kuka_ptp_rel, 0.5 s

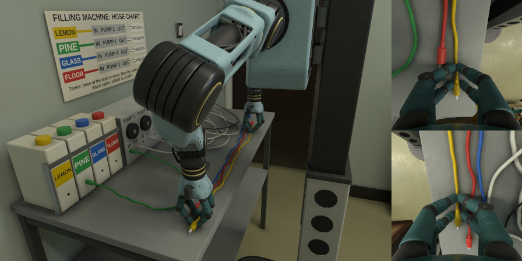R joints 34 97 -97 122 55 -35 43, 198 -397 16, -1 6 -100, 100 -4 -1, 0, tips 19 -4 132, 19 7 133, -19 14 131, -19 -10 130. L joints 23 80 -87 132 33 -54 70, 196 266 16, 0 -5 -100, -100 0 0, 0, tips 19 5 132, 19 -8 132, -19 -12 131, -19 12 131. Torso joints 801. Base. Camera -61 815 501, 39 -85 -37, -92 -40 -5

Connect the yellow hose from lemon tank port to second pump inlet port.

R: PTP_REL {A1 0.93, A2 5.09, A3 2.34, A4 5.07, A5 3.27, A6 -2.29, A7 -3.12}
R: GRIP(0.3)
R: SET_thumb({thumb_x 0.0, thumb_y 3.5, thumb_z -3.7})
R: SET_index({index_x 0.0, index_y -4.7, index_z -8.7})
R: SET_middle({middle_x 0.0, middle_y -4.9, middle_z -6.6})
R: SET_ring({ring_x 0.0, ring_y 4.9, ring_z -7.8})
L: PTP_REL {A1 2.01, A2 3.17, A3 1.76, A4 4.17, A5 3.85, A6 -2.31, A7 -2.05}
L: SET_thumb({thumb_x 0.0, thumb_y -8.1, thumb_z -8.5})
L: SET_index({index_x 0.0, index_y 9.8, index_z -15.4})
L: SET_middle({middle_x 0.0, middle_y 9.9, middle_z -13.9})
L: SET_ring({ring_x 0.0, ring_y -10.4, ring_z -14.6})
